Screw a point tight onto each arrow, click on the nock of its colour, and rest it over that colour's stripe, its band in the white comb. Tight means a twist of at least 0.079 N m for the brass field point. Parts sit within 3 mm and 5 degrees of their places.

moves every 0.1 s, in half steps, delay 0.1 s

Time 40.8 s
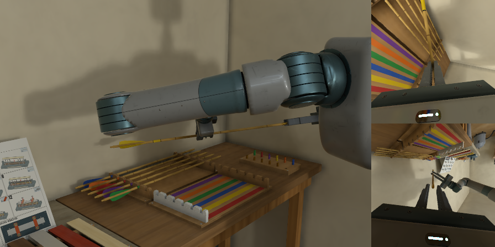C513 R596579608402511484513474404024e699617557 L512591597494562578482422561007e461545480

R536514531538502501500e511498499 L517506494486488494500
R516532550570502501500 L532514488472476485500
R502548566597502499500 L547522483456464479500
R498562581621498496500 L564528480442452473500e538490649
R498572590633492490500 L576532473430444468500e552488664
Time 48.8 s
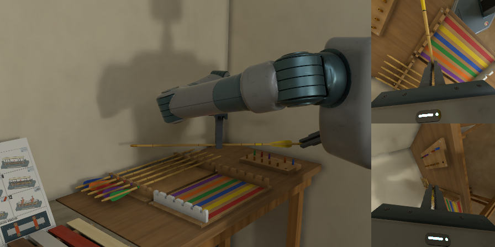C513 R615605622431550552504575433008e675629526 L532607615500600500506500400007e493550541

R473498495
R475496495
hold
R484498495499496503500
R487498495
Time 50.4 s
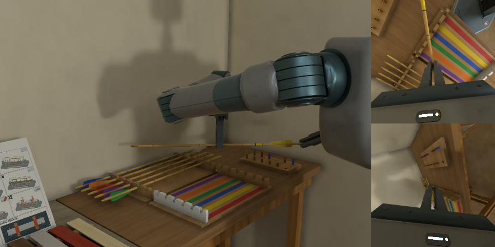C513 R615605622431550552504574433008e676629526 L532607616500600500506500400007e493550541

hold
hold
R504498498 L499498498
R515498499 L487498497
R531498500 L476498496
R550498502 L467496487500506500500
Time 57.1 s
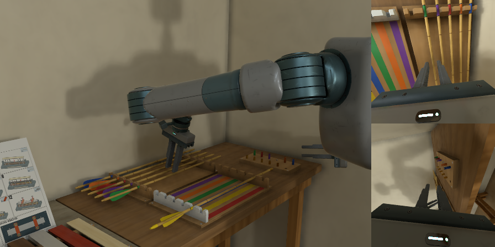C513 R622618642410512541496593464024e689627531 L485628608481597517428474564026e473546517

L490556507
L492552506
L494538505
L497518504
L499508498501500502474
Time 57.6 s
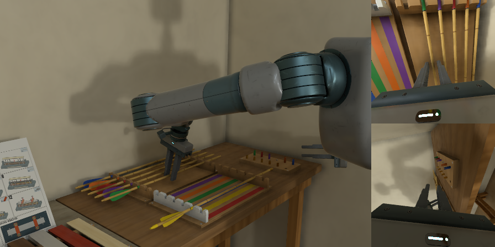C513 R622619643410512541496593464024e689627531 L483637610481597517428474564026e475551518

hold
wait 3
L502496499
L502488499
L502466499
L504440498
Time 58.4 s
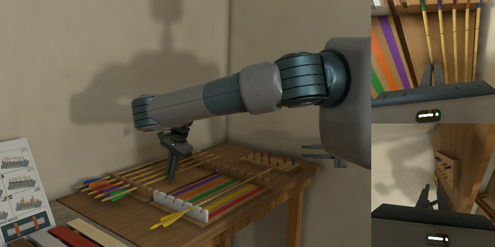C513 R622619642410512541496593464024e689627531 L483638610480596517428474564007e476552518

L505416497503502505500
L508406498505502515500
L517404503512506532500
L524408508519512547500e498460514
L531402518524520562500
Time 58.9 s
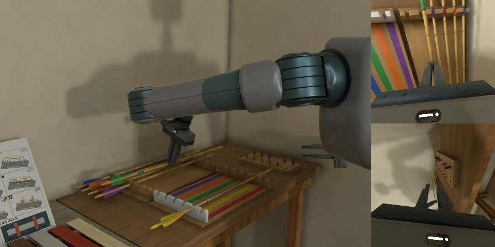C513 R622618642410512541496593464024e689627531 L484623610474594520431467564007e473545517

L535390530525528573500
L544374543523534578500
L553362557519540580500
L568348569512546579500
L583340577505548578500e557428588
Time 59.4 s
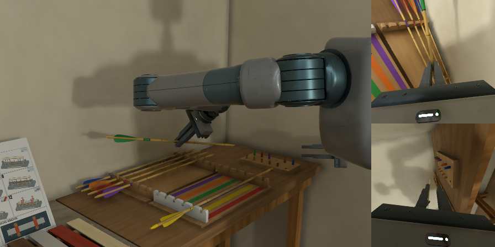C513 R622618642410512541496593464024e689627531 L491601617440567543470431566007e477538525

L607334585500550576500e573414598
L629334588495550576500e588404601
L656340590493550575500e605398604
L678350588490548574500e622398602
L701364586489548572500e641400600
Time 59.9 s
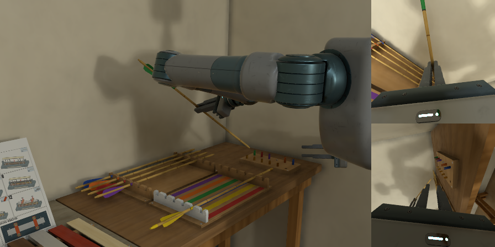C513 R622619642410512541496593464024e689627531 L513568634433532567533431565007e491520544

L715382579488546571500e652408590
L729402570487548569500e659414577
L738420561488548566500
L738440547489548563500
L731460537488548557500
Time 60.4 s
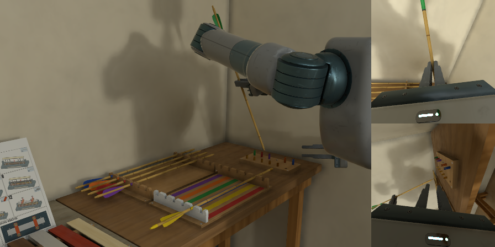C513 R622619643410512541496593464024e689627531 L557545650449507586579466550007e522501562

L696484526490542547500e621468527
L656504517491536536500e594482518
L601528506495526522500e561506515
L556542501497516513500
L524544499
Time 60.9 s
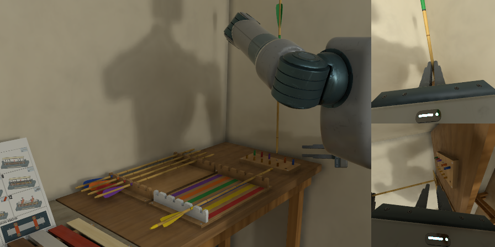C513 R623619643410512541496593464024e689627531 L594541656472500596596496528007e547495568

L505538497e498544510
L501524497e490542507
L498514496e485538505
Le490524503
hold
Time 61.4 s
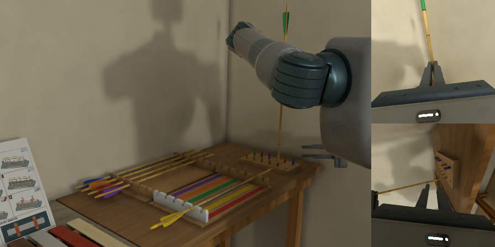C513 R622619643410512541496593464024e689627531 L599549656477500597597500523007e547502570

hold
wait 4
L497496495
hold
hold
hold
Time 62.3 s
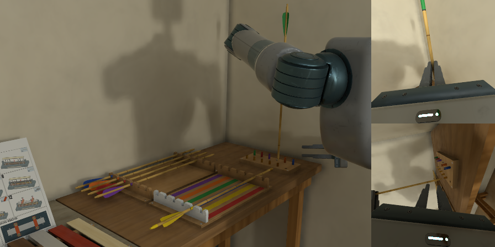C513 R622619643410512541496593464024e689627531 L599550656477500597597500523007e546503570

L498498496
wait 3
L499500498
L499506498
L499512498
L499516498
L499518498
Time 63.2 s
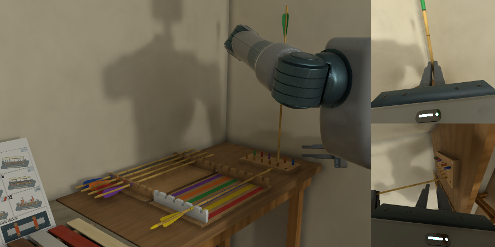C513 R622619643410512541496593464024e689627531 L599551656477500597597500523007e547504570

hold
L498508496
hold
hold
hold
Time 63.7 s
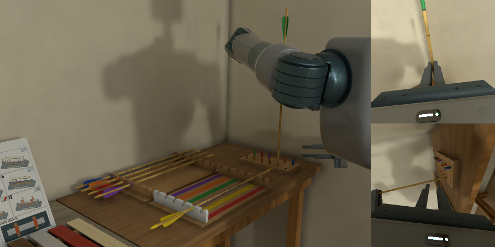C513 R622619643410512541496593464024e689627531 L599553657477500597597500523007e547506571

R501496497511498495500 L498502496
R503496496523496488500 L500508496
R504496496549494478500 L500510496500504500500
R508496494573490468500 L501510497500508500500
R512496492598488458500 L501506497500520500500
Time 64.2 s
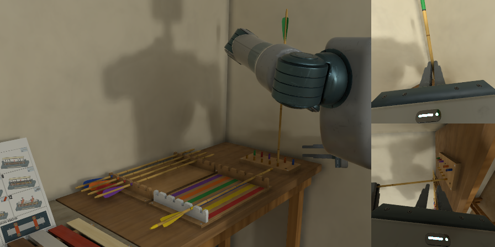C513 R623618642410512541504598479024e690627531 L599554656477500597597500523007e547507571

R513496491614484450500 L502506499500532500500
R513498491621484447500 L502506499500538500500
R513496491618484446500e521496496 L504506498498540501500
R512496492600488455500 L503506496498530501500
R508496494579490465500 L503504496
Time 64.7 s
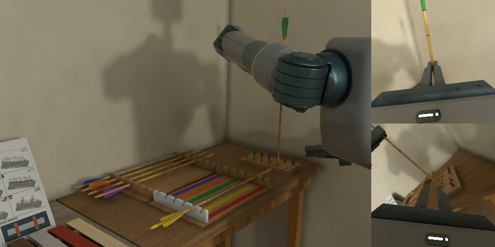C513 R626618641410512541535576554024e696626530 L600554657499499600600500501007e537504568

R504498496551494477500 L500494496498508501500
R504498498530496488500 L500478496
L497456495
L486438489498498496500e486452485
L454436476502488486500e471464481
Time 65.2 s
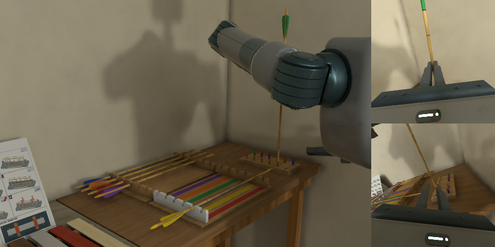C513 R627618641410512541541552575024e697626529 L600552657504500600600500496007e533501566

L416444457503476474500e448482477
R498498496 L362456434503460456500e417506468
L318468412501448439500e391522456
R496496496504498498500 L287486396495436427500e374536444
R496490491511496495500 L278506385488430421500e366544432
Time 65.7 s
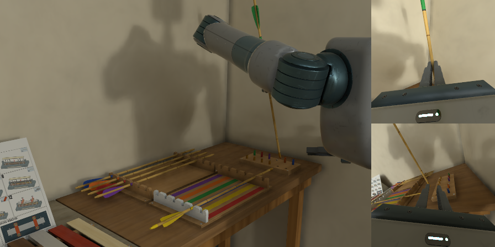C513 R627618641410512541541552575024e697626529 L577541646482502598595474518007e521497561

R490480485529492486500 L283532382478428419500e368548423
R485466474552486479500 L296554380468428418500e372552414
R477450462583476470500 L314578382457430414500e373552402
R471434450607470465500 L333598384448434412500e381554394
R465424444624464467500 L356616386435440409500e392554391
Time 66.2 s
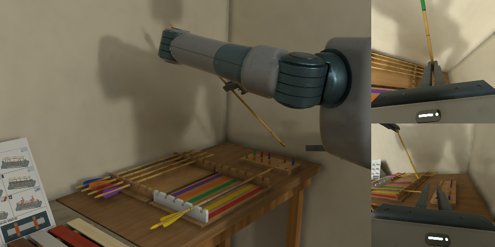C513 R624612636407512536538519591024e699625530 L535550624450542576548440564007e493506545

R463420438633460472500 L380630388425446408500e407556394
R464420435638456476500 L410638391416456408500
R464420435640454482500 L438640397412466408500
R466420436640452486500e498486563 L467630407414478413500
R466422436640450489500e493484572 L489610423424488424500
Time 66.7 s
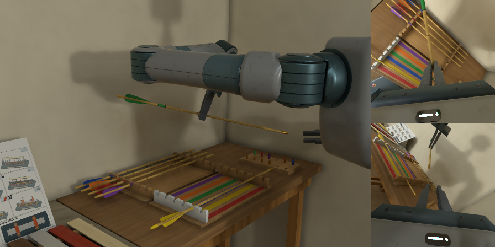C513 R617596624401505516508430571024e702623535 L513578602478595520490477597007e475517524

R468422435638452494500e488482575 L501580444445494443500
R471426436635454498500e485480574 L506552463463498462500
R476436443617460502500 L507526479481500480500
R481448453598468505500
R487464469565480506500
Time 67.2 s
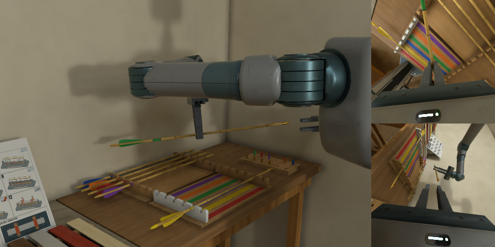C513 R610582612401508489493401486024e700620549 L512592593512598487485515598007e473528522

R493478481540488505500
hold
hold
hold
hold
hold
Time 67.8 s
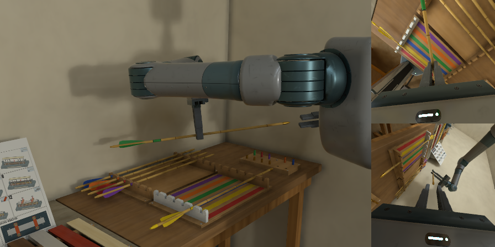C513 R609578609402510484497407463024e699619553 L513592593512598486485515598007e474528522

hold
hold
L502498499
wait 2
R489498496
R472498494
R448500490
R430502485
R423504485
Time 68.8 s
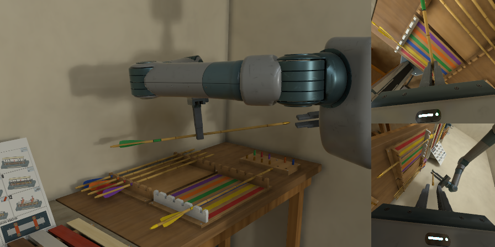C513 R605579609402509484497407463024e697619553 L513592593512598487485515598007e474528523

R430504485501500497500
R450502489
R472502494502500499476 L504498498
R489500496500500500500
hold
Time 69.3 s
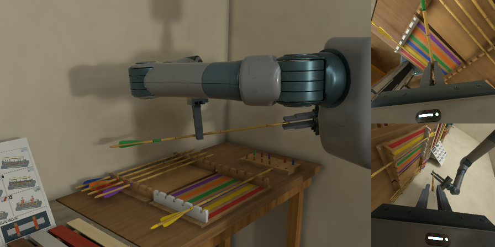C513 R592580607402511484496407463023e689620554 L513592593512598487485515598007e474528523

hold
R499498498493500499500e489502501
R499498498454504492500e491502500 L504498498502500499500
R499498498410510484500 L502498499504500500500
R501498497373514478500 L502498499510500502500
R501498497359514476500e502500504 L503498501517500503500
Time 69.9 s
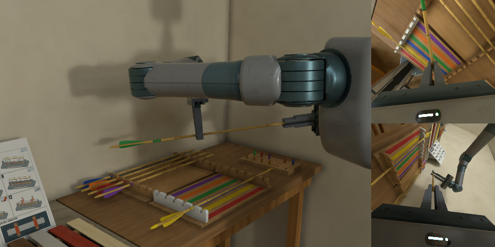C513 R592580607402511484494403475009e688620554 L513592593512598487485515598007e473529522

R501498497353516474500 L503498501524498504500
R501498497353516474500 L503498501529498504500
R501498497353516474500e500498504 L502498504531498505500
R501498497353516474500 L502498504534498505500
R499498498353516474500 L502496504536498505500
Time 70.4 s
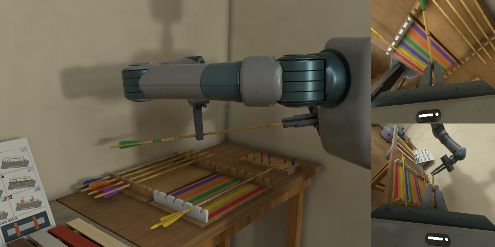C513 R592580607402510484481428567009e690620555 L513592594509600501484501599007e469529515

R499498498353516474500e502498504 L502496504538498504500
R501498497352514475500 L502496504538498504500
R501500497352516475500 L502496504536498505500
R501500497352516475500e502498504 L502496504536498505500
R501500497353516474500 L504496503536498505500
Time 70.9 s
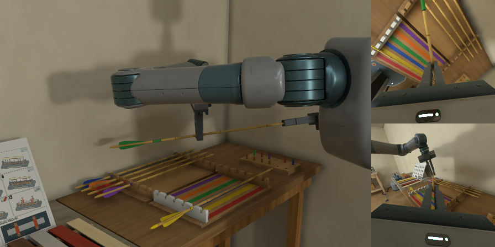C513 R592580607402510484488535593009e691620555 L512592595504596528482473594007e464532504

R502498499353514474500 L504496503538498504500
R500498500353514474500e504496507 L502494504538498505500
R500498500352514475500 L502494504536498505500
R501498497352516475500e502498504 L502494504537498506500
R501498497351516474500 L504494503536498505500
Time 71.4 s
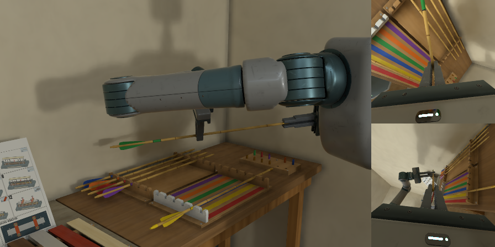C513 R591580607402510484507598516009e693619555 L512592596500585552481449584007e462536493

R501498497353514474500e504496504 L503494501536498505500e496526455
R501498497353514474500 L503494501536498505500
R501498497353514474500e504496504 L503494501531498505500
R501500497352516475500 L503496501527500505500
R502498499352516475500 L503494501520500504500
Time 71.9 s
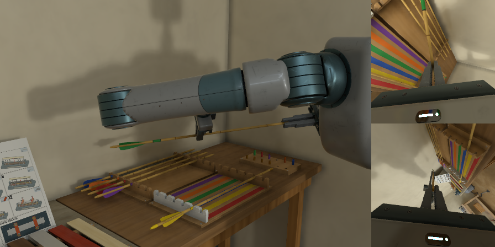C513 R591580607402510484519561423009e695618556 L512591597495570571481429568007e461542484

R502498499356516475500e507496505 L504496500514500502500
R502498499390510481500
R502498499435506490500
hold
hold
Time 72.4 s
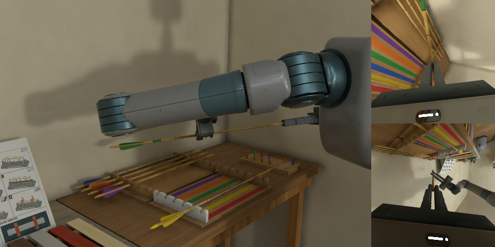C513 R592580607402510484514480403009e696618557 L512591597493563577482423561007e461545481

hold
R501498497500500500500
hold
hold
R499498498500500500511
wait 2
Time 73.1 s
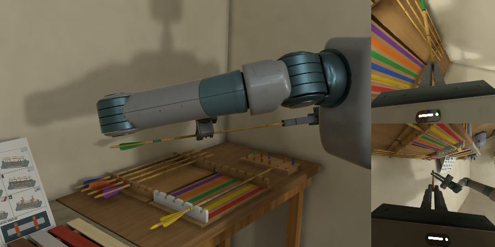C513 R591580607402510484513473405013e696618557 L512591597493563578482423561007e461545481

hold
R504498498518498505500
R504498498561494510500 L501498497498500501500
R504500498603490518500e488504499 L501498497494500501500
R502500499632486524500 L503498496486502498500
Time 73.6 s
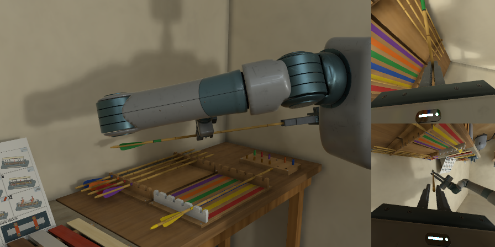C513 R591580607402510484514483403020e696618556 L512591597494563577482423561007e461545480

R502498499642484526500 L503498496479502497500
R502498499647484526500e484502499 L503500496471502496500
R502498499648484525500 L503502496466502495500
R502498499649484526500 L504502496463504494500
R502498499647484527500e488504499 L504502494461504493500
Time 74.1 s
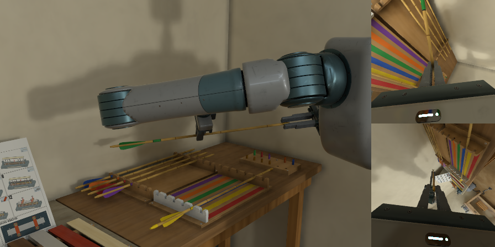C513 R591580607402510484519573434020e694619556 L512591596496574567482433572007e461541486

R504498498647484527500 L504500494459504494500
R503498496647486526500 L504500494458504492500e510462560
R503498496647486526500 L503498492458504492500
R501498497647486526500e486502498 L503498492459504494500
R502498499648484525500 L505498491459504494500
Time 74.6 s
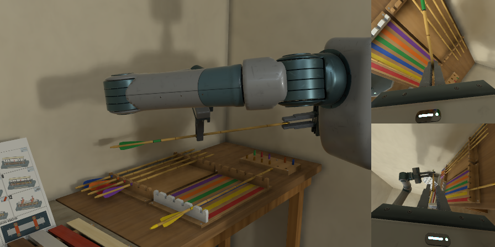C513 R591580607402510484504595532020e692620555 L512592596502590544481457589007e462533496

R502498499648484525500 L505500493459504494500
R502500499648484525500e489502501 L504500494459504494500
R502500499647484527500 L504498494459504494500
R502498499647484527500 L503496492459504494500
R502498499647484527500e490502498 L503496492461504493500
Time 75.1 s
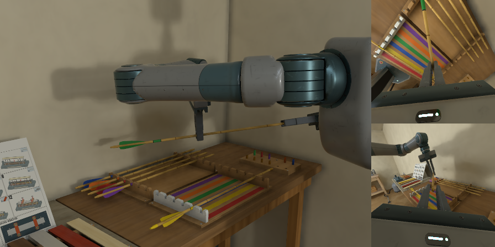C513 R591580607402510483486520597020e690620555 L512592594507599515483486598007e467529509

R503498496647486527500 L505496491461504493500
R503498496647486526500 L505498491462504495500
R501498497647486526500e491502500 L503498492462504495500
R502498499648486525500 L503496492467502496500
R502498499649484526500e487502500 L502496495473502495500
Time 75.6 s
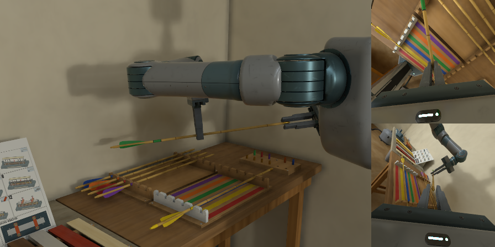C513 R591580607402510484482425563020e690620554 L513592593512598487486515598007e473528522

R501498497647484527500 L503496496481502498500
R501498497637484524500 L502496495487502497500
R501498497596490517500
R501498497554494509480 L501498497
hold
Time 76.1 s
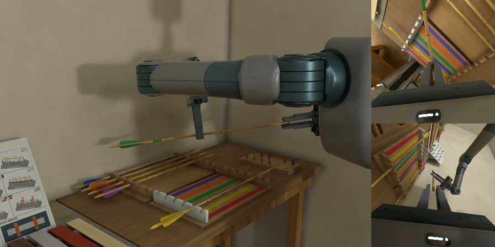C513 R591580607402511483495404471020e688620554 L513592592514595473488529595007e478528529

hold
R502498499500500500500
R502498499488502499500
R502498499449506492500e494500501 L501498497503500501500
R501498497404510483500 L502498499505500502500
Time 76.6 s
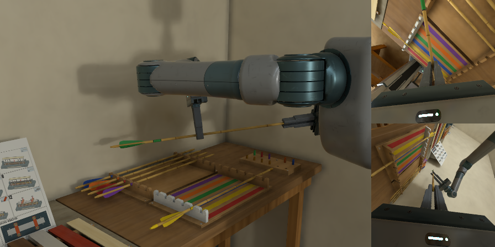C513 R591580607402510484496407464008e688620554 L513592593514595473488529595007e478528529

R501498497372514476500 L502498499513498503500
R501498497358514474500e500498504 L500498500520498504500
R501498497353516474500 L501500502528498506500
R501498497353516474500 L499498503532498506500
R501498497353516474500e503498505 L499498503537498506500
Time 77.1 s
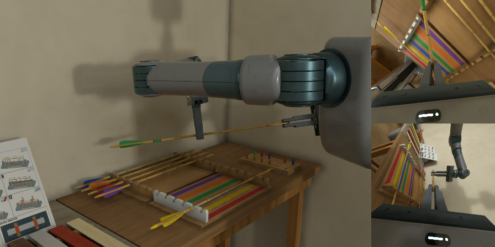C513 R591580607402510483484411543008e689620554 L513592593513598482486520597007e475528525

R501498497353516474500 L500498504539496507500
R501498497353516474500e500498504 L500498504541496506500
R501498497353514473500 L500498504541496506500
R501498497353514474500 L501498502541498506500
R502498499353514474500e503498505 L502496504541498506500
